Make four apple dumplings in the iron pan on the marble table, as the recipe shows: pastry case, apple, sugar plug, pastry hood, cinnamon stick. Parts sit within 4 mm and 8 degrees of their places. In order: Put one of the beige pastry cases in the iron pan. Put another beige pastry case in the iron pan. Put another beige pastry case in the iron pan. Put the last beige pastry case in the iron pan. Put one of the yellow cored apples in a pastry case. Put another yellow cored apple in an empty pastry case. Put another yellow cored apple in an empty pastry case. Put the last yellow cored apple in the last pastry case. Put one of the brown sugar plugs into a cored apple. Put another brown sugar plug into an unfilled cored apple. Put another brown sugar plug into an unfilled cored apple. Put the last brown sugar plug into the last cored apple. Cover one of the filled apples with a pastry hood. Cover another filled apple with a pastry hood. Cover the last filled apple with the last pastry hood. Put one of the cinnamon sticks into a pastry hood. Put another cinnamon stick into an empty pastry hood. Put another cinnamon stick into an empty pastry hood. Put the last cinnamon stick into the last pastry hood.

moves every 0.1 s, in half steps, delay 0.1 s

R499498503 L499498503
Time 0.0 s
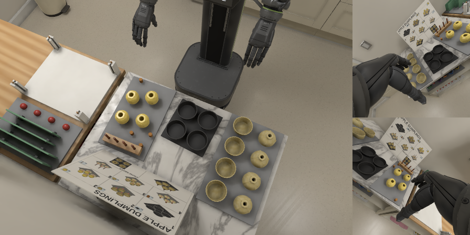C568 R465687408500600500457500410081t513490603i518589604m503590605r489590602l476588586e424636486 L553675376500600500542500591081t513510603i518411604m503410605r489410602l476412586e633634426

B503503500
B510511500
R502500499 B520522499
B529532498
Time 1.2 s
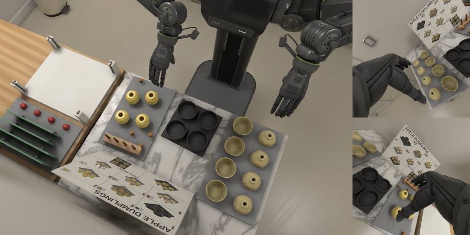C568 R483687364500600500456500410081t513490603i518589604m503590605r489590602l476588586e441636445 L570675331500600501543500590081t513510603i518411604m503410605r489410602l476412586e650634383

hold
hold
hold
hold
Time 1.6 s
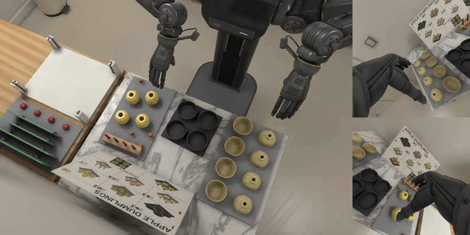C568 R482687364500600500456500410081t513490603i518589604m503590605r489590602l476588586e442636442 L569674331500600500544500590081t513510603i518411604m503410605r489410602l476412586e651634380

hold
hold
hold
hold
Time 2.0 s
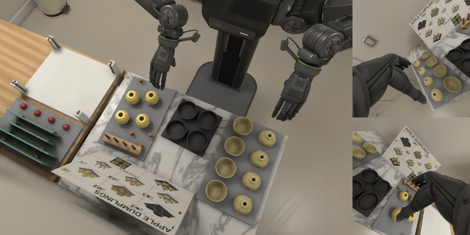C568 R482687363500600500456500410081t513490603i518589604m503590605r489590602l476588586e442636441 L570675330500600500544500590081t513510603i518411604m503410605r489410602l476412586e650634379

hold
hold
hold
hold
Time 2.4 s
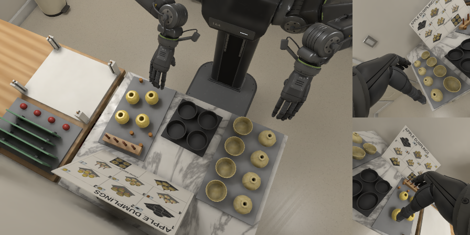C568 R482687363500600500456500410081t513490603i518589604m503590605r489590602l476588586e442636441 L570675330500600500544500590081t513510603i518411604m503410605r489410602l476412586e650634379

Ri501500500r500487501l500496502
Ri502500500m501500500r500463494l502476506
Rm502500500r502448471l505451493
Rr502460456l506451469
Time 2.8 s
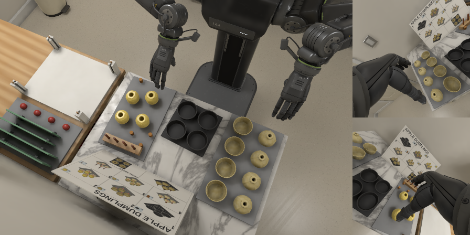C568 R482687363500600500456500410081t513490603i519589604m504590605r489562600l477572591e442636441 L570675330500600500544500590081t513510603i518411604m503410605r489410602l476412586e650634379

Rr502484464l504473462
Rr501497484l501494472
Rl500500491
Rr500500496l500500496
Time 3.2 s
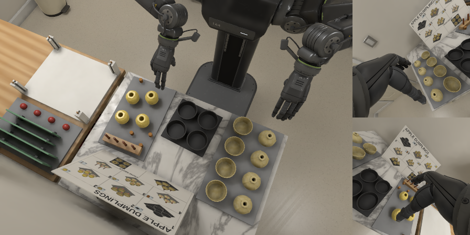C568 R482687363500600500456500410081t513489603i520589604m505590605r492534559l482532553e442636441 L570675330500600500544500590081t513510603i518411604m503410605r489410602l476412586e650634379

hold
Rr500500498l500500499 Li501500500r500513501l500504502
Rr500500499l500500499 Li502500500m501500500r500537494l502524506
Lm502500500r502552471l505549493
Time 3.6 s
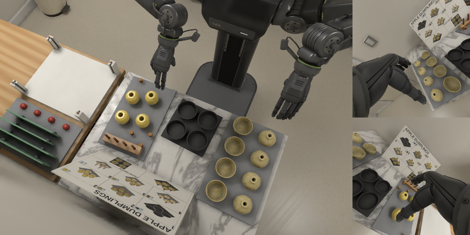C568 R482687363500600500456500410081t513489603i520589604m505590605r492534556l482532551e442636441 L570675330500600500544500590081t513510603i518411604m503411605r489418603l477415587e650634379

Lr502540456l506549469
Ll504527462
Lr501503484l501506472
Ll500500491
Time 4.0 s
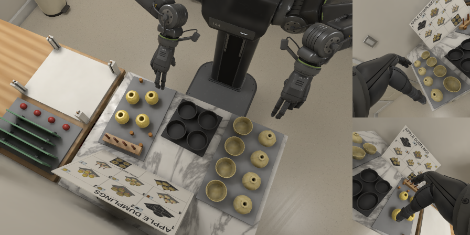C568 R482687363500600500456500410081t513489603i520589604m505590605r492534555l482532550e442636441 L570675330500600500544500590081t513510603i520411604m505411605r491467560l482468557e650634379

Lr500500496l500500496
L506500501
L517502496500498500500r500500498
L537508490499496503500r500500499e525524510
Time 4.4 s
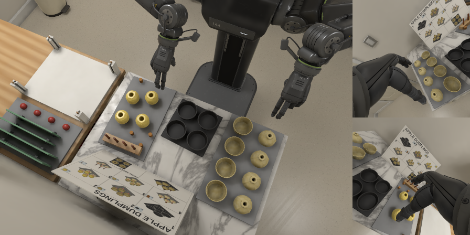C568 R482687363500600500456500410081t513489603i520589604m505590605r492534555l482532550e442636441 L570675330500600500544500590081t513511603i520411604m505411605r492467556l482468551e651634379

L556516483501494504500e540540517
L572530479502496506500e551560519
L578546480503498508500e556582516
L570564483503504508500e556602509
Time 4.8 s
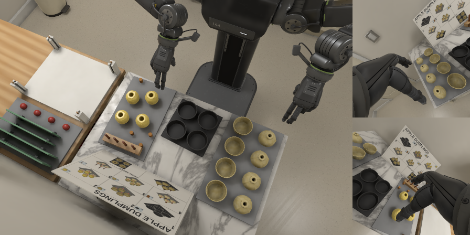C568 R482687363500600500456500410081t513489603i520589604m505590605r492534555l482532550e442636441 L580678327497600501541501591081t513511603i520411604m505411605r492467556l482468550e657641382

L548580490505512508500e546616497
L516594499507522507500e527624480
L479598509507534507500e509628463
L443596518505544504500
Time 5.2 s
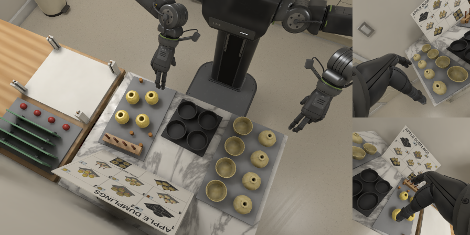C568 R483687363500600500456500410081t513489603i520589604m505590605r492534555l482532550e442636441 L587692325491599505548500588081t513511603i520411604m505411605r492467556l482468550e665661382

Re500500500 L415586527500552500500e467614431
L397574536496558498500e453596424
L389556542490560495500e440568422
L394542545488556493500e435546426
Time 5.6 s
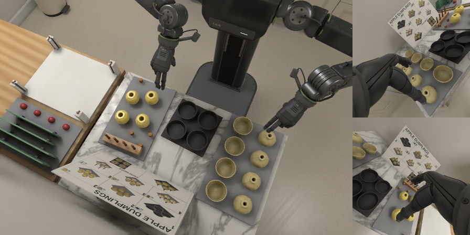C568 R483687363500600500456500410081t513489603i520589604m505590605r492534555l482532550e442636441 L573707329493599508573500569081t513511603i520411604m505411605r492467556l482468550e662680372

L409530543487550492500e439528435
L429520537488540493500e451514451
L453512526491528494500e463506465
L473506517493516497500
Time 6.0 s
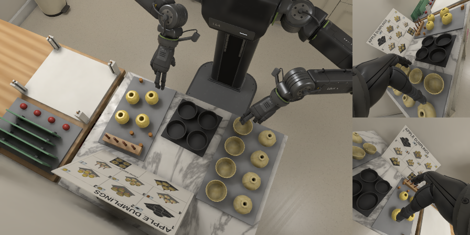C568 R482687363500600500456500410081t513489603i520589604m505590605r492534555l482532550e442636441 L558712335499600502589500545081t513511603i520411604m505411605r492467556l482468550e651687360

hold
hold
hold
hold
hold
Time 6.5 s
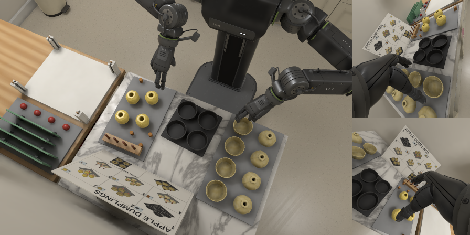C568 R482687363500600500456500410081t513489603i520589604m505590605r492534555l482532550e442636441 L556713336500600500591500541081t513511603i520411604m505411605r492467556l482468550e649687358

hold
L502498503
hold
hold
L499498503
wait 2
R483512506t500505501i500492501m500494500e495500510 L499522503
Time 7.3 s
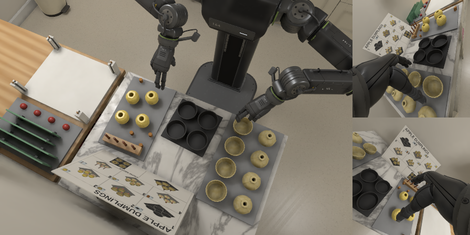C568 R482687363500600500456500410081t513489603i520589604m505590605r492534555l482532550e442636441 L556713337500600500591500541081t513511603i520411604m505411605r492467556l482468550e649687358

R464526511t500511501m500489500e483512521 L499548503
R439546516t500508501i500494501m500489500e468532535 L499582503
R420560521t500505500i500495500m500495500e459550543 L498600504
R407568522t500505501i500497500m500498500e457562552 L498598504
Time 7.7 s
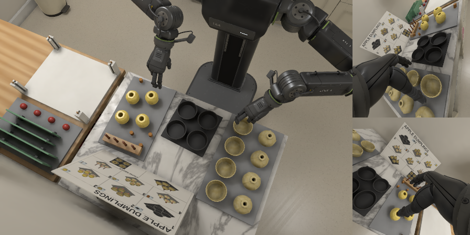C568 R477691364500600500456500410070t513498605i520581605m505580605r492534555l482532550e440638445 L556720337500600500591500541081t513511603i520411604m505411605r492467556l482468550e650688359

R401572524t501521500i500489500m500491499r500500498l501501499e459566555 L499582503500500500500
R401574524t500503500i500499500m500498500r500500501l501500500e463566557 L501554502
R404574525t500496499i500502500m500502500r500500501e467574555 L501528502
R405578523r500500501e469586551 L499512503
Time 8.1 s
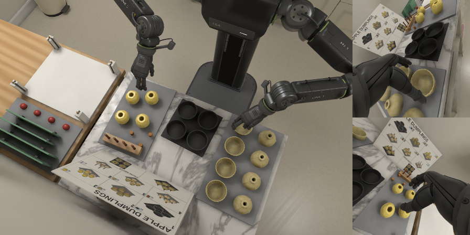C568 R461703367501600500456500410049t513511605i520573606m505573605r492534555l482533549e432649454 L556735337500600500591500541081t513511603i520411604m505411605r492467556l482468550e650692361

R410582523m500502500
R418590520
R431592519t500499500e489562531 L501500502
R454586513
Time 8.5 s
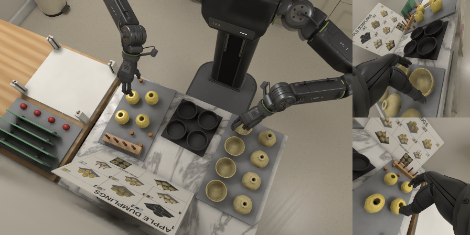C568 R445717371501600500456500410063t513502604i520578606m505578605r492534556l483532550e428662462 L555737337500600500591500541081t513511603i520411604m505411605r492467556l482468550e650693361

R475572509
R491548504
R498526501
R501510502
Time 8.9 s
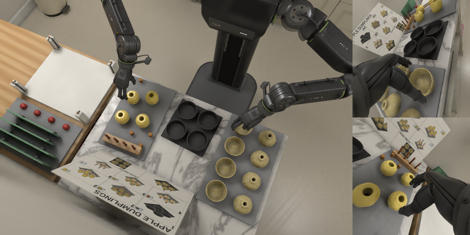C568 R439730372500600500456500410064t513501604i520578606m505578605r492534556l483532550e427669464 L555737337500600500591500541081t513511603i520411604m505411605r492467556l482468550e650693361

hold
R501500502
hold
hold
hold
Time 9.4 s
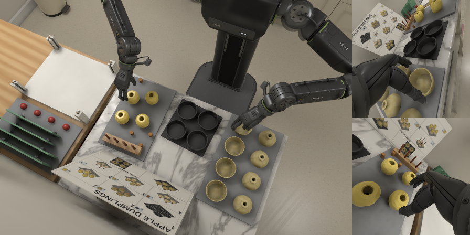C568 R439732372500600500456500410064t513501604i520578606m505578605r492534556l483532550e427670464 L556737337500600500591500541081t513511603i520411604m505411605r492467556l482468550e650693361

hold
R502498503
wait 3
L503514501
L502526499
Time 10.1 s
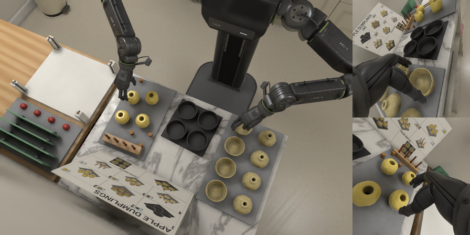C568 R439732373500600500456500410064t513501604i520578606m505578605r492534556l483532550e427670464 L556737337500600500591500541081t513511603i520411604m505411605r492467556l482468550e650693361

L503532501
L503530501
L501522502
L501514502
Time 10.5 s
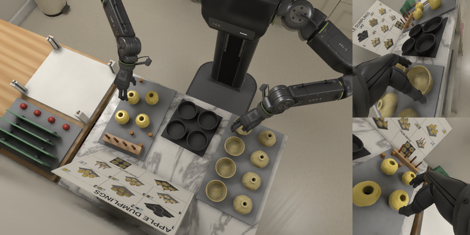C568 R439732373500600500456500410064t513501604i520578606m505578605r492534556l483532550e427670464 L556741336500600500591500541081t513511603i520411604m505411605r492467556l482468550e650695361

L501508502
L501504502t500497501i500505501m500503500
L501502502t500492501i500511501m500508500
L501502502t500488501i500514501m500512500
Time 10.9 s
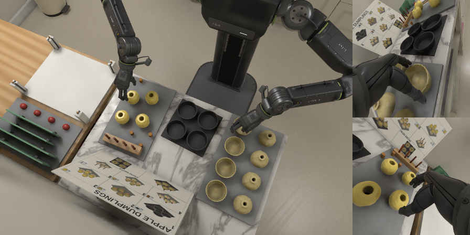C568 R439732373500600500456500410064t513501604i520578606m505578605r492534556l483532550e427670464 L556744336500600500591500541081t513510603i520412605m505411605r492467556l482468550e650695361

Lt500488500i500512500m500512500
Lt500499500i500501500
Lt500494501i500503500m500501500r500499499l500500499
Lt499491502i499504501m500502500r500500497l501500498
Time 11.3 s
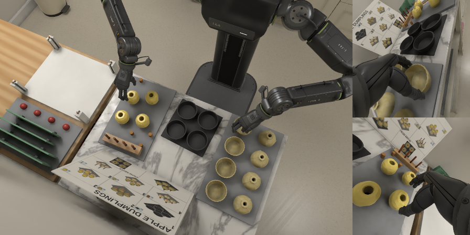C568 R439732373500600500456500410064t513501604i520578606m505578605r492534556l483532550e427670464 L556744336500600500591500541072t513504604i520420605m505420605r492467556l482468550e650695361

Lm500501500
L501496502t500489501i500506501m500504500l501500498
L501480502t500490501r500500498l501500498
L495460503
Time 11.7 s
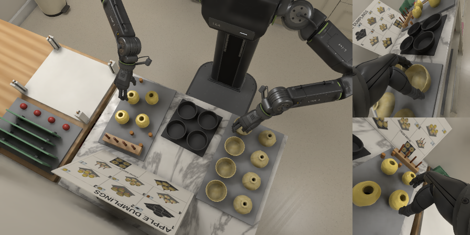C568 R439732373500600500456500410064t513501604i520578606m505578605r492534556l483532550e427670464 L556744336500600500591500541071t512503605i520420605m505420605r492467553l483468548e650695361

L472444511t501492501r500500498l500500498
R501498502 L440440522
L408454534r500500498l500499498
L387472543
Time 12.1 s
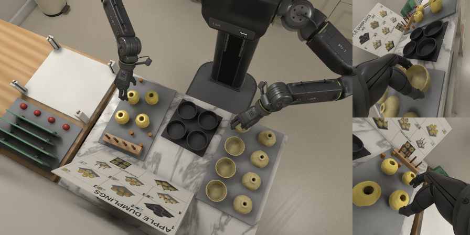C568 R439732373500600500456500410064t513501604i520578606m505578605r492534556l483532550e427670464 L552736338500600500591500541069t513502605i520421605m505421605r492467551l482467546e647695358

L376488548e370534437
L371494548e367508439
L371496548i499505500r500499499l500499499e365480443
L372496550e362460449
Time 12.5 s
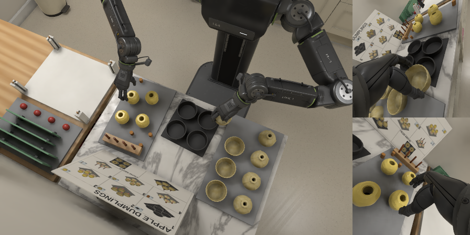C568 R439732372500600500456500410064t513501604i520578606m505578605r492534556l483532550e427670464 L531733345500600500591499541068t513501605i520422606m505421605r492467550l482467545e627701347

L376498548e361456462
L379500545e364454474
L398502538r499499499e387468488
L421506530e411486499
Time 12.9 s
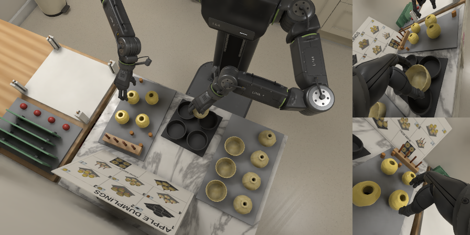C568 R439732373500600500456500410064t513501604i520578606m505578605r492534556l483532550e427670464 L509733353501600500591499541067t513501605i519422605m505422605r492466549l482466544e603694340

L454506518
L482508509
L498506504
hold
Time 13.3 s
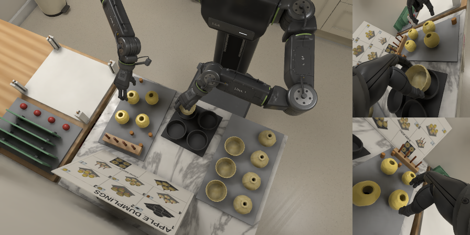C568 R439732373500600500456500410064t513501604i520578606m505578605r492534556l483532550e427670464 L498734357501600500591500541066t513501605i519423605m505422605r491465548l482466544e591693340

L503502501
hold
hold
hold
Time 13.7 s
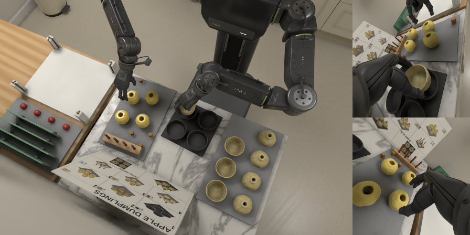C568 R439732373500600500456500410064t513501604i520578606m505578605r492534556l483532550e427670464 L498735357500600500591500541066t513500605i519423605m505422605r491465548l482466544e591693340

hold
Lt499493500m500503500r500499500
hold
L504498499
hold
Lt501494501i501505501
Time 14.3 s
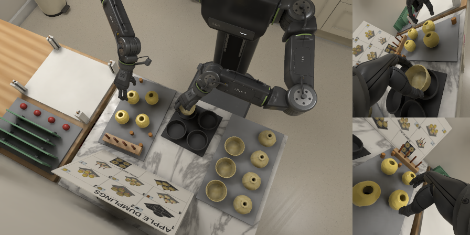C568 R439732373500600500456500410064t513501604i520578606m505578605r492534556l483532550e427670464 L499735357500600500591500541065t512500605i519423605m505422605r491464548l482466544e591693340

hold
hold
hold
L502518503m499503500
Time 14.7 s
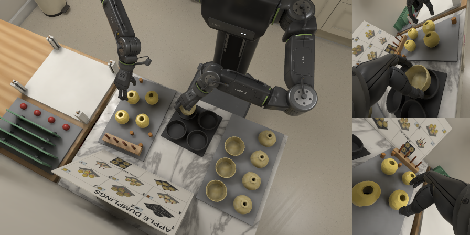C568 R439732373500600500456500410064t513501604i520578606m505578605r492534556l483532550e427670464 L499735356500600500591500541065t512500605i520423606m506423605r491464548l482466544e592693340

L502536506t500495500i499504500m499502500r500500501l500500501
L502548506
L502546503t501496500i500503500r500501501
L503534501m500501500r500501501l501501501
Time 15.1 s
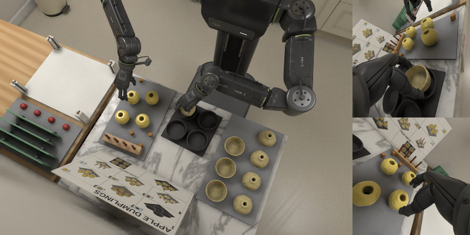C568 R439732373500600500456500410064t513501604i520578606m505578605r492534556l483532550e427670464 L499740357500600500591500541065t512500605i520424606m505423605r491464549l482466544e592696341

L503522501
L503512501r500500501
Lt500496501r500500501l500500501
L501502502
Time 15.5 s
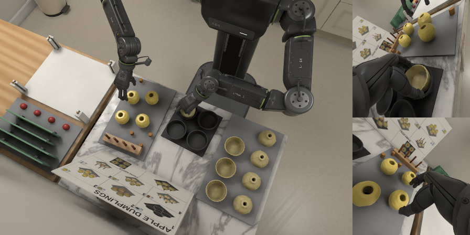C568 R439732373500600500456500410064t513501604i520578606m505578605r492534556l483532550e427670464 L499745357500600500591500541065t513500604i520424606m505423605r492465550l482466545e592699341

Lt500497500i500502500
Lt500499500i500501500m500501500
L503498501t500500499i500499500m500499500l500500499
Lt500501500i500499500m500498500r500500499
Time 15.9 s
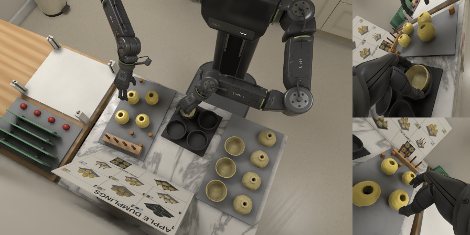C568 R439732373500600500456500410064t513501604i520578606m505578605r492534556l483532550e427670464 L499745357500600500591500541066t513501604i520423605m505423605r492465551l482466546e592699341

Lt500502500i500498500m500497500
Lt500503500i500497500m500497500
Lt500505500i500494500m500494500r500500501l501500501
Lt500507499i500492499m500491500l500500501
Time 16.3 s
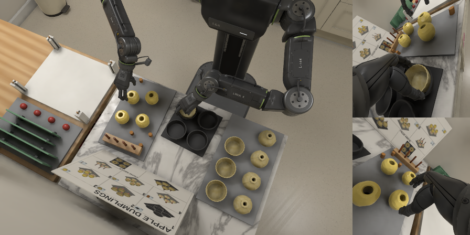C568 R439732373500600500456500410064t513501604i520578606m505578605r492534556l483532550e427670464 L499745357500600500591500541071t513504604i520421606m505420605r492465550l482466545e592699341

Lt500504499i500494499m500493500r500500502l500500502
Li500496500l500500502
Lr500500502l500500502
hold
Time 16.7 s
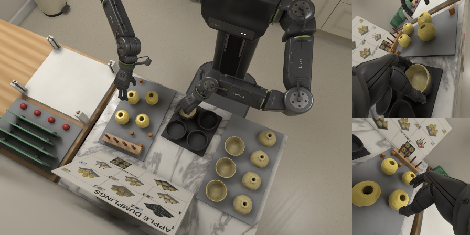C568 R439732373500600500456500410064t513501604i520578606m505578605r492534556l483532550e427670464 L499745357500600500591500541081t513509603i521412605m505412606r492465552l482467547e592699341

L503494501r500500502l500500501
L504474499500502500500l501500501
L512452492500504500500
L536440472500506500500r500500501e542456487
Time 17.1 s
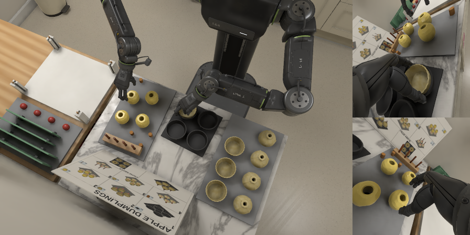C568 R439732373500600500456500410064t513501604i520578606m505578605r492534556l483532550e427670464 L499744357500600500591500541081t513509603i520414605m505411606r492465554l482467549e592699341

L565444446500506500500l500500501
L588460426500508500500t500501500i500497499m500499500r500501501
L599478414500508500500l500501501
L604490411500510500500
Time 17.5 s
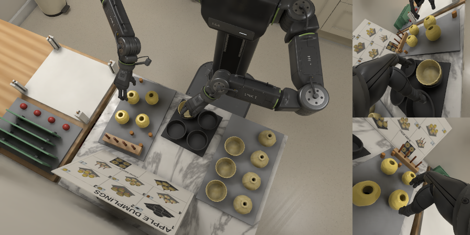C568 R439732373500600500456500410064t513501604i520578606m505578605r492534556l483532550e427670464 L507735349500600500593500538081t513510603i520413605m505411606r492466555l482467550e603692339

L605496408500510500500
L605498408500510500500
L605500408500510500500e591480529
L603500409500508500500
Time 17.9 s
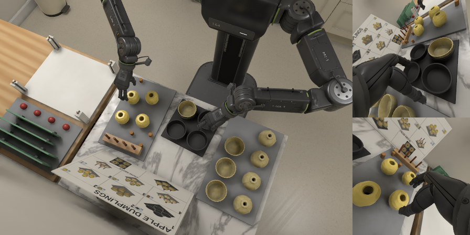C568 R439732373500600500456500410064t513501604i520578606m505578605r492534556l483532550e427670464 L525734334500600500595500532081t513510603i520411604m505411606r492466555l482468550e622689343

L599500414500508500500
L583506429500508500500
L562512448499508498500
L534514471
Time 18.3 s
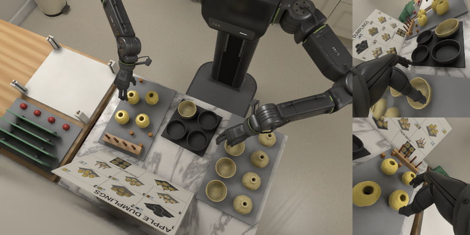C568 R439732373500600500456500410064t513501604i520578606m505578605r492534556l483532550e427670464 L542734319499600500596501527081t513510603i520411604m505411606r492466555l482468550e635687348

L516512487
hold
L501504502
hold
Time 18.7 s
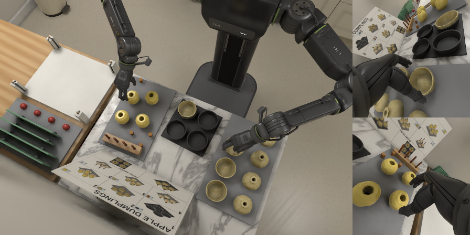C568 R439732372500600500456500410064t513501604i520578606m505578605r492534556l483532550e427670464 L546736315500600500597500525081t513510603i520411604m505411606r492466555l482468550e637687349

hold
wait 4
L499498503
hold
hold
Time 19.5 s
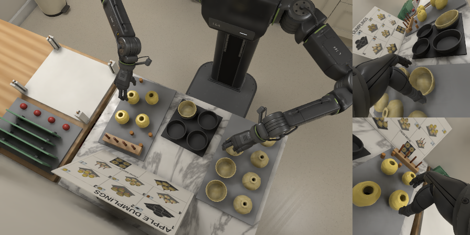C568 R439732372500600500456500410064t513501604i520578606m505578605r492534556l483532550e427670464 L546737315500600500597500525081t513510603i520411604m505411606r492466555l482468550e637688349

hold
L499514503
L498526504
L498534504
L499528503
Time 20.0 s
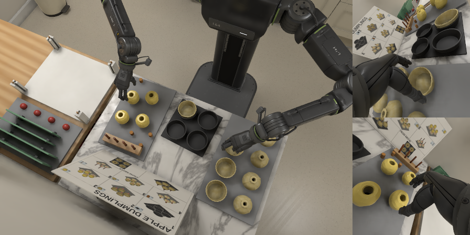C568 R439732373500600500456500410064t513501604i520578606m505578605r492534556l483532550e427670464 L545739315500600500597500525081t513510603i520411604m505411606r492466555l482468550e636688349

L501520502
L501514502
L501508502
L501504502t500493502i500503501m500502500
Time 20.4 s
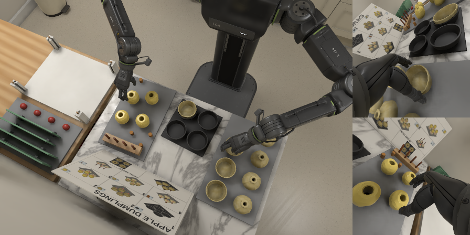C568 R439732372500600500456500410064t513501604i520578606m505578605r492534556l483532550e427670464 L545743315500600500597500525081t513510603i520411604m505411606r492466555l482468550e636690349

L501502502t500487501i500508501m500508500
Lt500485501i500512501m500511500
Lt500491500i500509500m500511500
Lt500497501i499500501m500499500
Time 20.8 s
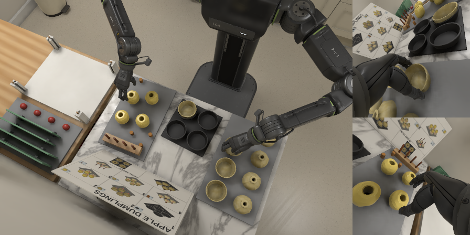C568 R439732372500600500456500410064t513501604i520578606m505578605r492534556l483532550e427670464 L545744315500600500597500525074t513503604i520417605m505416605r492466555l482468550e636690349

Lt500493501i499501501m500501500r500500498l501500498
Lt500492502
Lt500492501i500505500m500504500r500500497l501500498
L501496502i500505501l500500498
